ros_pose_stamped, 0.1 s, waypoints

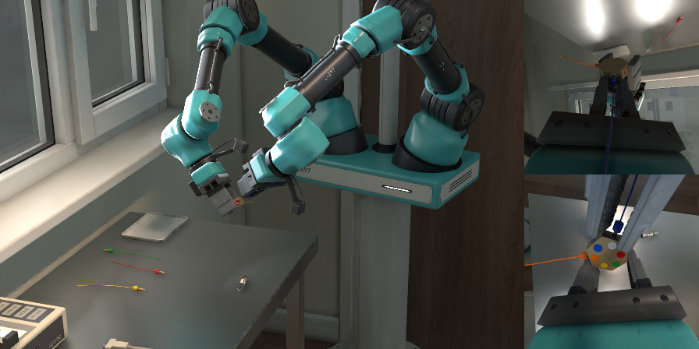R 711 -7 897, -1 64 -77, 87 39 31, 45. L 695 34 945, 0 -76 -65, 95 -20 23, 15. Camera 2128 1088 1611, -77 -55 -34, -57 82 -2
right_pose: {position: {x: 0.7114, y: -0.0073, z: 0.8967}, orientation: {x: -0.471, y: -0.815, z: -0.292, w: 0.172}}
right_gripper: {position: 0.0445}
left_pose: {position: {x: 0.6952, y: 0.0337, z: 0.9450}, orientation: {x: 0.733, y: 0.536, z: -0.246, w: 0.338}}
left_gripper: {position: 0.0152}

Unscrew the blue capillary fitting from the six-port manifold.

right_pose: {position: {x: 0.7115, y: -0.0070, z: 0.8971}, orientation: {x: -0.472, y: -0.813, z: -0.293, w: 0.174}}
right_gripper: {position: 0.0346}
left_pose: {position: {x: 0.6900, y: 0.0359, z: 0.9430}, orientation: {x: 0.833, y: 0.361, z: -0.165, w: 0.386}}
